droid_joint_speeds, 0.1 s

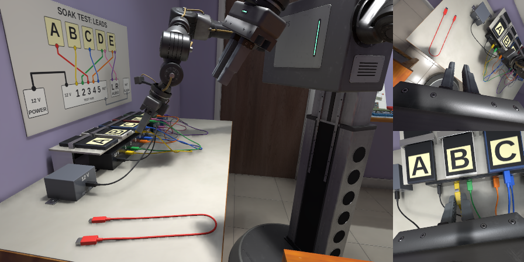R joints 96 4 -116 85 -72 -21 15, 630 -111 115, 46 -19 -86, -39 -92 0, 11. L joints 127 49 -115 129 -56 1 -6, 503 234 304, 39 -29 -88, 0 -95 31, 17. Torso joints 732. Base. Camera 685 626 321, -31 -91 -29, -95 32 2

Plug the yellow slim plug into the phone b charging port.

[-0.09, 0.01, -0.05, -0.15, 0.07, -0.03, -0.03, 1.00, 0.01, 0.00, 0.00, 0.01, 0.00, 0.00, 0.01, 0.84, 0.001, 0.000, 0.000, 0.00]
